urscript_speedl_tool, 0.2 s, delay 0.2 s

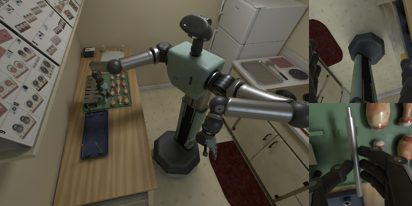R -419 1029 1032, 11 99 2, 98 -12 18, 8, tips 0 -20 143, 23 5 146, 0 5 146, -23 5 146. L 250 774 389, 1 100 0, -94 1 33, 126, tips 0 76 145, 23 -74 147, 0 -74 147, -23 -74 147. Base. Camera 1106, 1 74 68, 100 -1 0

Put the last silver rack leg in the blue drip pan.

speedl(in_tool([0.000, 0.000, 0.000, 0.00, 0.00, 0.00]), a=5) # right
rq_move(255) # right
set_thumb([0.000, 0.000, 0.000]) # right
set_index([0.000, 0.000, 0.000]) # right
set_middle([0.000, 0.000, 0.000]) # right
set_ring([0.000, 0.000, 0.000]) # right
speedl(in_tool([0.000, 0.000, 0.000, 0.00, 0.00, 0.00]), a=5) # left
rq_move(0) # left
set_thumb([0.000, 0.000, 0.000]) # left
set_index([0.000, 0.000, 0.000]) # left
set_middle([0.000, 0.000, 0.000]) # left
set_ring([0.000, 0.000, 0.000]) # left
set_base([0.000, 0.000, 0.00])
